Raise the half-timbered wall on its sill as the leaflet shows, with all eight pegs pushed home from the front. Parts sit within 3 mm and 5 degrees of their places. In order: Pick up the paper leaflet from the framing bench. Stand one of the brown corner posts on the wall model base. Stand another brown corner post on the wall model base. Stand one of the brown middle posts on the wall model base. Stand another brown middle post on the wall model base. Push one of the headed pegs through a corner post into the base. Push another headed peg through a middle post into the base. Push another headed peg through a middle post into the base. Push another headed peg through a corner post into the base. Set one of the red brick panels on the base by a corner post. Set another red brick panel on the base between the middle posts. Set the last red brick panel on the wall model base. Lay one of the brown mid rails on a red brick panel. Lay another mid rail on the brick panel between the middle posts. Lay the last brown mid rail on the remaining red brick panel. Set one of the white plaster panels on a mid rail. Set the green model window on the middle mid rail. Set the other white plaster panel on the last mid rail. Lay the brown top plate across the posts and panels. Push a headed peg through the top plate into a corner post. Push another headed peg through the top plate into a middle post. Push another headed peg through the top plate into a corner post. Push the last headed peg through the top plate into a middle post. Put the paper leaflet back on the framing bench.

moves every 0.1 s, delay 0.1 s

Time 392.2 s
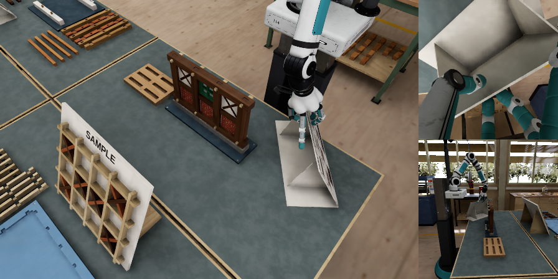C554 R582689408535594498594465496021t500483647i613464629m511515647r489515647l387464629e574543460

Rt500505500m496495500r504495500
Rt500505500m496495499r504495499
Rt500505500m496495499r504495499
Rt500505500m497495501r504495500
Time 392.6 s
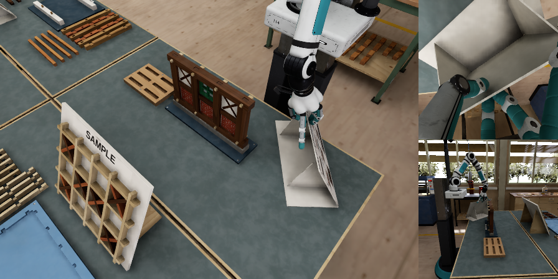C554 R582689408535594498594465496008t500489647i613464629m507510648r492510647l387464629e574543460

Rt500505500m499499499r501499499
Rt500504497i499500501m496495496r504496497
Rt500512491i497501503m491489490r508490491l503501503
Rt500518486i494502505m487483486r512484487l506502505
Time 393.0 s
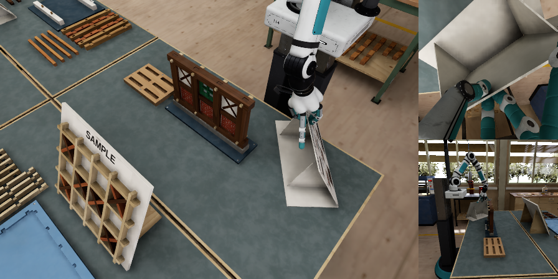C554 R582689408535594498594465496004t500492647i613464629m506509648r493509648l387464629e574543460

Rt500520486i492502506m487483486r513484487l507502506
R507495502i494502505r512485488l506502505
R519490501i494502505l506502505
R526482502500498501500i494502504l506502505
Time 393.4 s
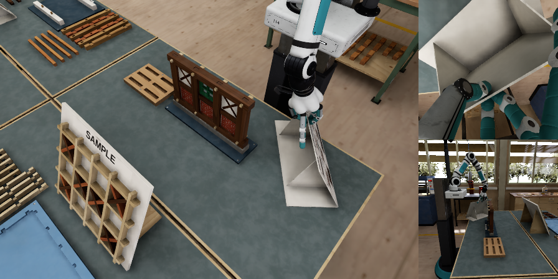C554 R583688408535594498594465496000t500493646i606466635m506507647r494507646l394466635e575542461

R526473503500496501500i494502504l506502504
R519471506500493500500t500518487i494502504
R509476509500489499500i493502504
R503484511500486499500r513485487l504501503
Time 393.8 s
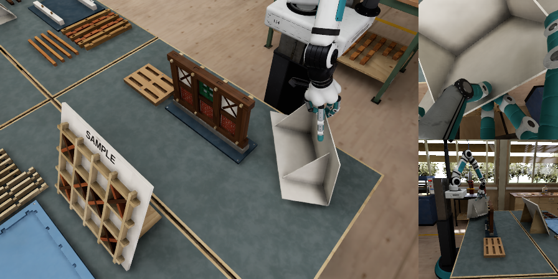C554 R594679409534594501594466501000t500494645i599468640m505507647r494507647l401468640e581537468

R501490512500485500500l506502503
R500494512500485500500t500517488i496501502l504501502
R499496512500485500500i496501502l501500500
R499497512500485500500l502501501
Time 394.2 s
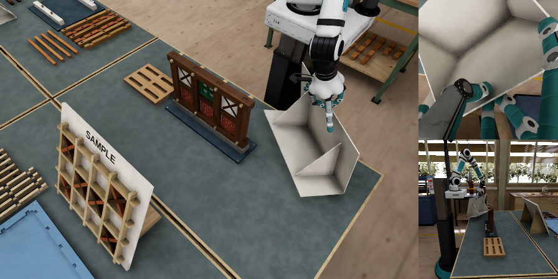C554 R594674414533594508592466522000t500494645i593470643m505507647r494507647l406470643e583535472

R499498512500485500500
R498498512500485500500
R498499513500485500500l503501501
R499500513500485500500
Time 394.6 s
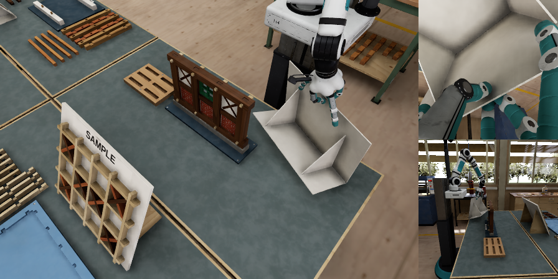C554 R594674418530594515584466542000t500494645i590471645m505507647r494507647l408470644e583535472

R499502512500485500500
R498502512500485500500
R498502512500485500500
R499502510500488500500
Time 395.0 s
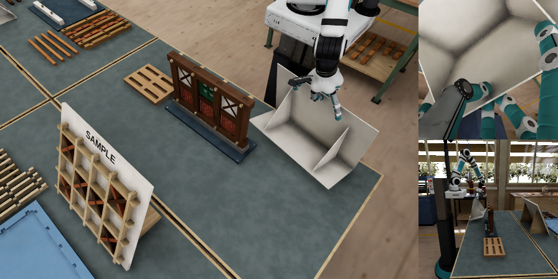C554 R593675424526594522572466560000t500494645i590471645m505507647r494507647l410471645e584535472

R500504506500494500500
R500504503500498500500t500516489m487483486r514484486l501500500
R499501502500499500500
R499499501
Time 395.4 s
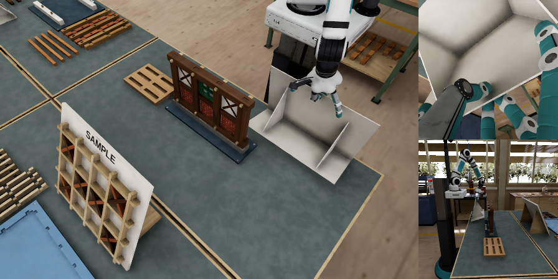C554 R593677426523594525565466568000t500494645i590471645m506507647r494507647l410471645e584536471

hold
hold
R504501506
R507505510
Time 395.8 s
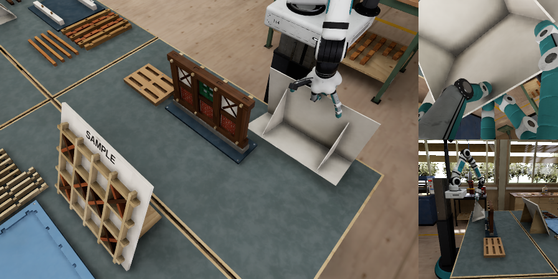C554 R593677426523594525564466569000t500494645i590471645m506507647r494507647l411471645e584536470

R508508512
R506509510
R498509500
R489508490
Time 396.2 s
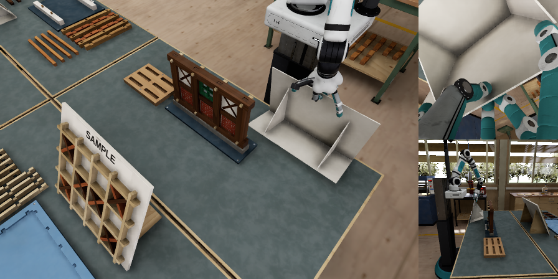C554 R596681430523594525564466569000t500494645i590471645m506507647r494507647l411471645e585536469

R485508486
R486509486
R486509486
R487509487
